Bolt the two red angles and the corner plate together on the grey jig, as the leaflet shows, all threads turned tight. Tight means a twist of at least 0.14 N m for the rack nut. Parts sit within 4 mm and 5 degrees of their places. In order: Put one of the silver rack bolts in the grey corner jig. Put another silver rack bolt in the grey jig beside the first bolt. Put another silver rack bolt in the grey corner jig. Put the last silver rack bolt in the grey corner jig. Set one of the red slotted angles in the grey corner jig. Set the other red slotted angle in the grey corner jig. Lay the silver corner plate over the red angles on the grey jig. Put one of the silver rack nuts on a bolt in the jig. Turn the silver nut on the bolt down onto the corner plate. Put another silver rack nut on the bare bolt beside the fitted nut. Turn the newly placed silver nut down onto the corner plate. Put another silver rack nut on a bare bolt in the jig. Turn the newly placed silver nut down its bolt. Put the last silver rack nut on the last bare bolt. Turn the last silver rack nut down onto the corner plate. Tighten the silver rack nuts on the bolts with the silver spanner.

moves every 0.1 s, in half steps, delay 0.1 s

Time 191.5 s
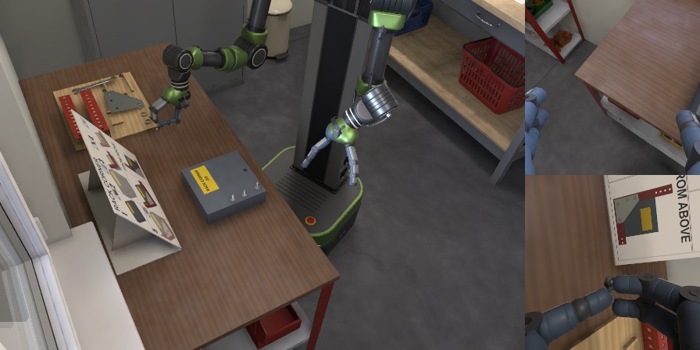C548 R429783555449567445439427469000t500491629i512509631m488506630e504763637 L560753481473577441415511552126t500575645i512426647m488426647e602764569

R544498479520458527500
R544498479521458527500
R542498480521460527500
R542498480522460529500
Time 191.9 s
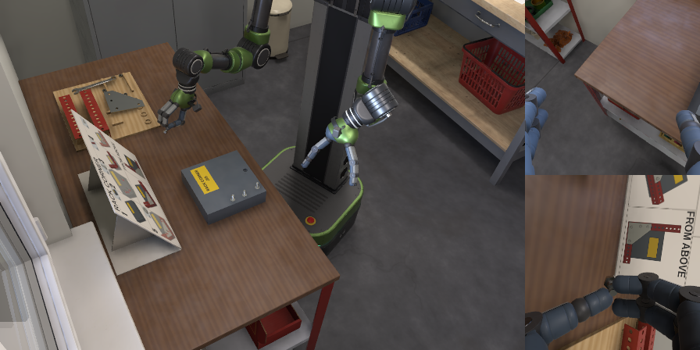C548 R435783552451565442456424452000t500491629i512509631m488506630e507763638 L560753481473577441415511552126t500575645i512426647m488426647e602764569

R542498480524460528500
R542498480523460526500
R541498478525460525500
R541498478525458523500
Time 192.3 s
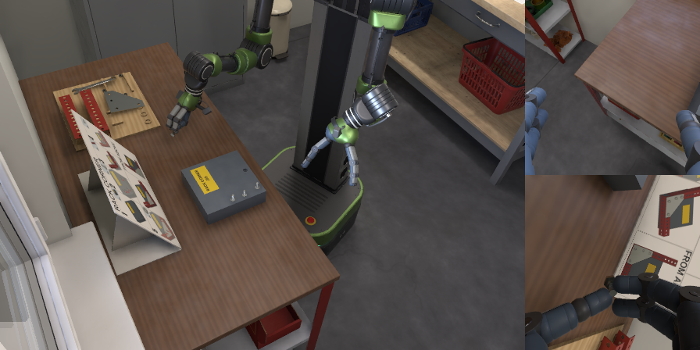C548 R442783548455565439482427434000t500491629i512509631m488506630e509763638 L560753481473577441415511552126t500575645i512426647m488426647e602764569

R541498478527458523500
R541498478527458523500
R540498480527458523500
R540498480528460522500
